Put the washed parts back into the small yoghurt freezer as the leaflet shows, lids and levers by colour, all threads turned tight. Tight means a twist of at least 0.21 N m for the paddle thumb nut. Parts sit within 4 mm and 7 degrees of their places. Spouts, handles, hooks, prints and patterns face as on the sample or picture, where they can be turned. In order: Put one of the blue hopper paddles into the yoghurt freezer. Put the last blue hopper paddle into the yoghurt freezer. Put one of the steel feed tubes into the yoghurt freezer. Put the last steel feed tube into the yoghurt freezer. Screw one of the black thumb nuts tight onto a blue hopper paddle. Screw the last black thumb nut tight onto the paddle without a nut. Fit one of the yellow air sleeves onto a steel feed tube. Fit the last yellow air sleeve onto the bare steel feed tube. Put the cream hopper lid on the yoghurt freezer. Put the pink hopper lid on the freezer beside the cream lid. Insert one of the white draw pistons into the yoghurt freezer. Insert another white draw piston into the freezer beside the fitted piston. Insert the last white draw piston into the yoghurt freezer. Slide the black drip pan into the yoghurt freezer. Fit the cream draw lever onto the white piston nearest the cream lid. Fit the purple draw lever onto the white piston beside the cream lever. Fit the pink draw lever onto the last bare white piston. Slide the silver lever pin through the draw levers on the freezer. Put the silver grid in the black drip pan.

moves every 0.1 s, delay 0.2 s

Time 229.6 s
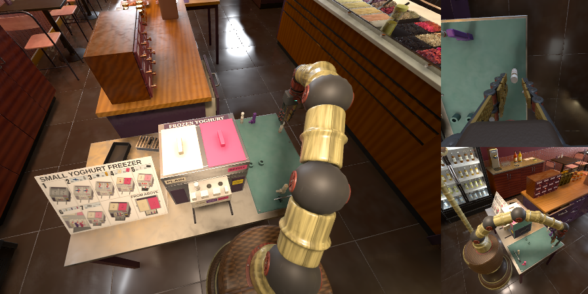C555 R588691438499600501598501522033e565578344

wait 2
R499505499
R499511499
R499515499
R500512500
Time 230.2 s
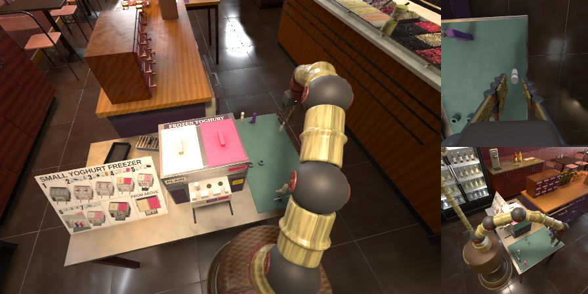C555 R588693438499600501598501522033e565579345

R500506499
hold
hold
R499498498
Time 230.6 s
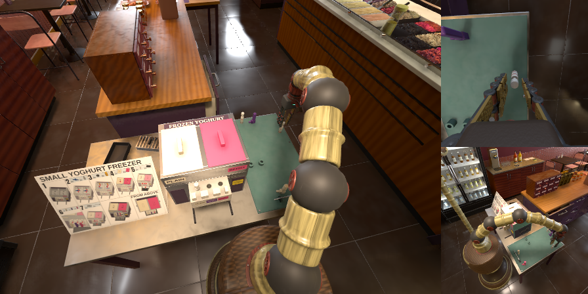C555 R588697438499600501598501522033e565581346

hold
R499498499500500500468
R499498499
hold
hold
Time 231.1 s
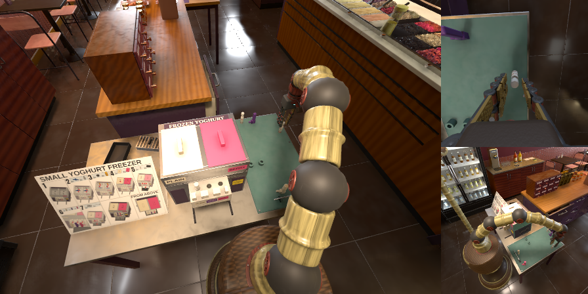C555 R588697438499600501598501521033e565581346

hold
hold
hold
hold
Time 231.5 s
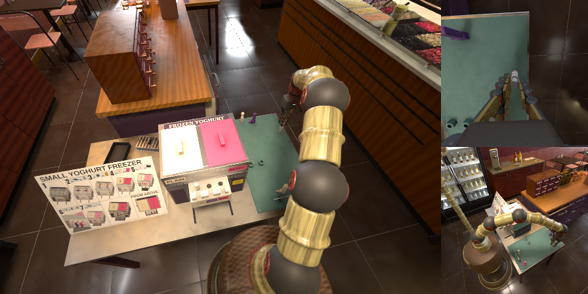C555 R588697438499600501598501521016e565581346

hold
hold
hold
hold
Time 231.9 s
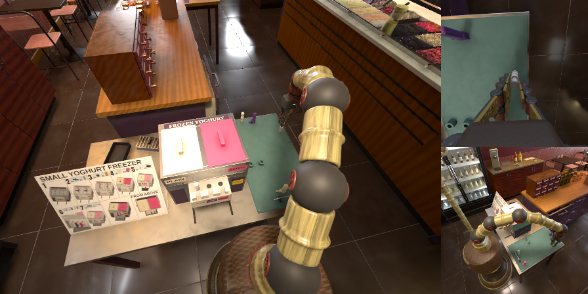C555 R588697438499600501598501521015e565581346

R498487496
R495476491
R488467478
R480469463
R476470455
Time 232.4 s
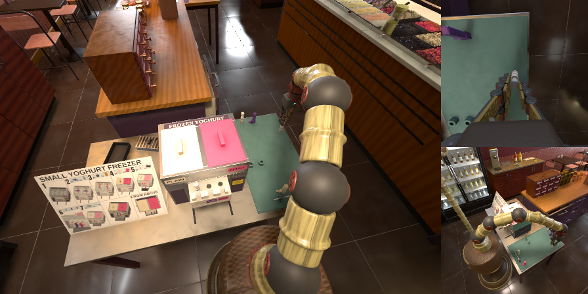C555 R586692436499600501598501521015e564574341

R475471454
R475473454499500500500
R474474454
R474473454
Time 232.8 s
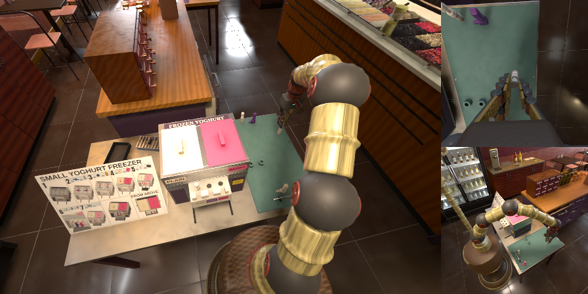C555 R578681419499600502598500521015e558557326

R474473453
R474473453
R474474453
R474475454
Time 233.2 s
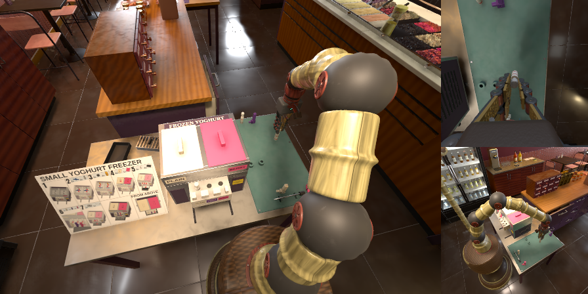C555 R568671401500600502598500521015e552545309

R474475454
R474475453
R474475453
R475475453
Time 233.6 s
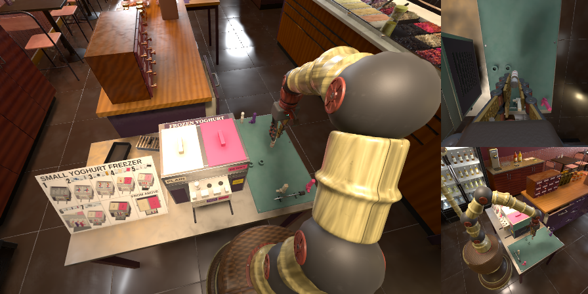C555 R558661383500600502598500521015e547536290

R475475453
R476474453
R476473453
R475473454
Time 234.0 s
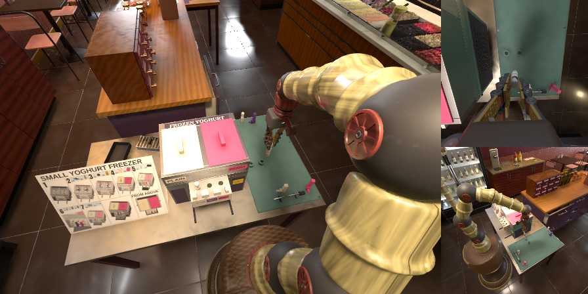C554 R548652364500600502598500521015e543531269

R472475456
R467476459
R462478463
R457481469
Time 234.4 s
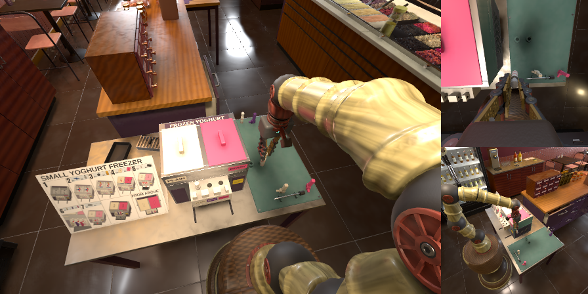C554 R537642346500600502598500521015e544530248

R453484475
R449488480
R446491484499500501500
R444495488
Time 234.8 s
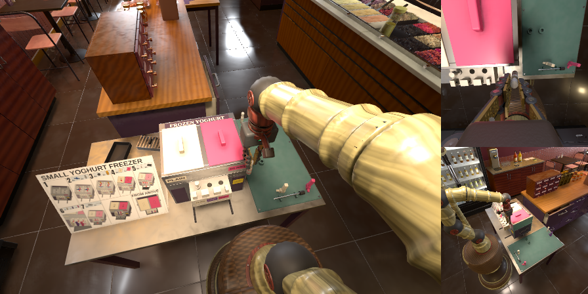C554 R520635335500600501598499521015e549531240

R444500491
R448509493
R455516495
R471522497
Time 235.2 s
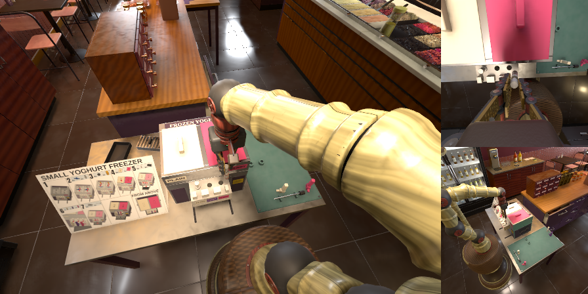C554 R498635330501600501598499521015e549530248

R487522498
R498514499
hold
hold
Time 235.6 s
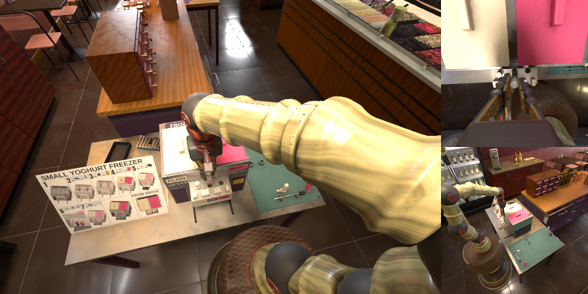C554 R488644328500600500598500521015e546530254

hold
R500499500
hold
R501499499
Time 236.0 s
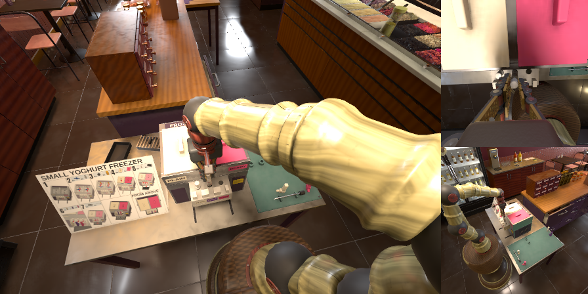C554 R487644329499600500598501521015e546530254

R502499499
hold
R502499500
hold
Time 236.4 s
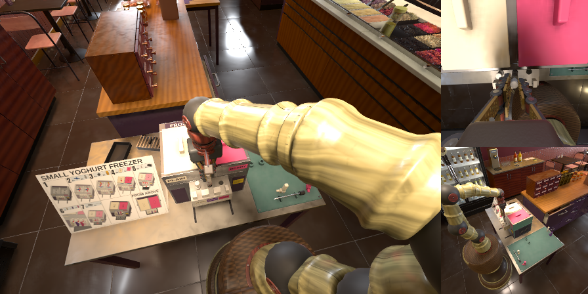C554 R488645329499600500598501521015e546530254

hold
hold
R502499499
R502501498500500501500
R502504498
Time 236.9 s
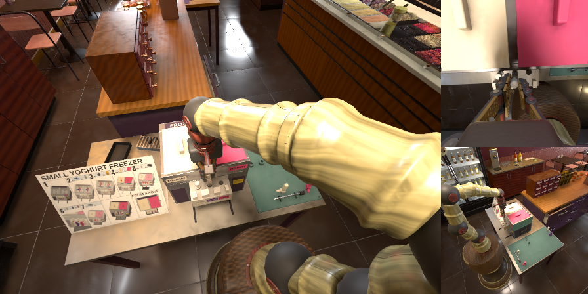C554 R488645329499600500598501521015e546530254

R502505499500500501500
R501505499
R501504499
R501505499
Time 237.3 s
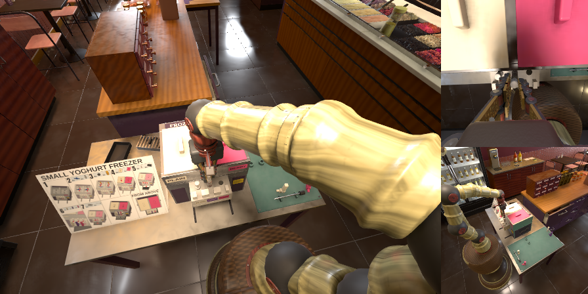C554 R488647329498600500598502521015e545530254

R502506499
R502508499
R501509499
R501511499
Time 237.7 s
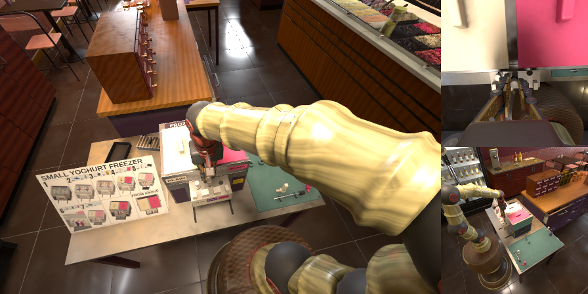C554 R488648329498600500598502521015e545530255

R502512499
R502513498
R502513498
R502513498
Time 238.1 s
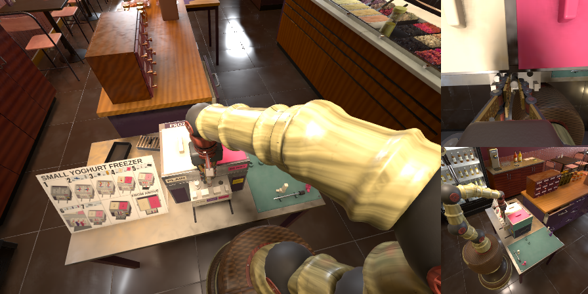C554 R487650329498600500598502521015e544530257

R502513498
R502513498
R502512498
R502512498
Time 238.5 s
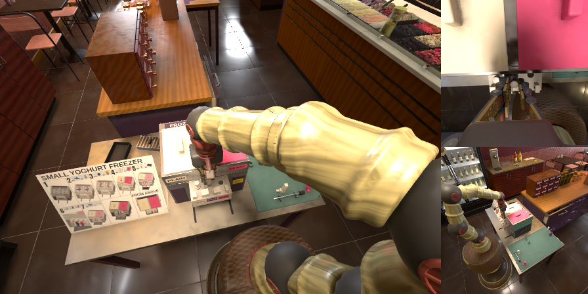C554 R487653329498600501598502521015e543531257

R502512498
R502513498
R502513498
R502513498
